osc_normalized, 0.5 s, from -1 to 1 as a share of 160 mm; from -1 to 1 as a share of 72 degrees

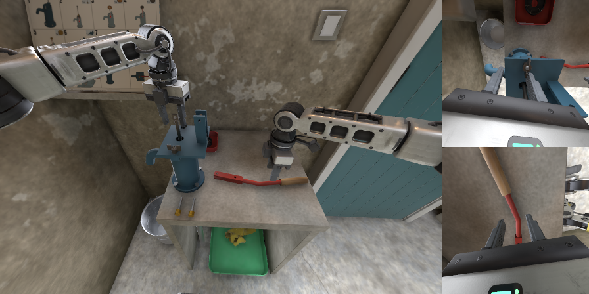R 473 -151 85, 0 -1 -100, -100 1 0, 44. L 536 171 232, 0 0 -100, -19 -98 0, 48. Base. Head 3 41. Camera 124 4 493, 75 4 -66, 5 -100 0

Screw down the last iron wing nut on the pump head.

[0.008, 0.043, -0.182, -0.002, 0.004, 0.119, 0.20, 0.143, 0.113, -0.003, 0.000, -0.003, 0.055, 0.13, 0.000, 0.000, 0.000, 0.000, 0.000]
